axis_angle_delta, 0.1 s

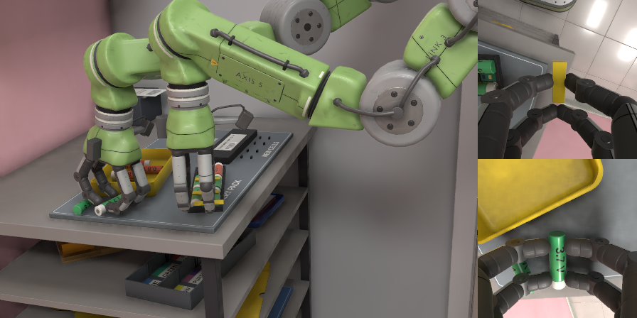R 572 93 16, 18 -7 -98, -92 34 -19, 11, tips 19 -13 131, 18 14 131, -18 14 131, -18 -13 131. L 394 167 62, 0 0 -100, -23 97 0, 7, tips 19 13 146, 18 -10 146, -18 -5 146, -18 5 145. Base. Camera 117 1002 425, 23 -92 -32, -97 -23 -5

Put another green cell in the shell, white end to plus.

right position: 0.0 0.0 -0.1; rotation: -0.28 0.96 0.03 0.1; gripper: 0.0; thumb: -0.1 0.4 -0.4; index: 0.0 -0.9 -0.6; middle: 0.0 -1.0 -0.5; ring: 0.0 1.0 -0.5
left position: 0.0 0.0 0.0; rotation: 0.99 0.08 0.06 0.1; gripper: 0.0; thumb: 0.0 -2.0 -1.0; index: -0.1 2.9 -1.7; middle: 0.0 2.6 -1.6; ring: 0.0 -2.5 -1.5
base: 0.0 0.0 0.0
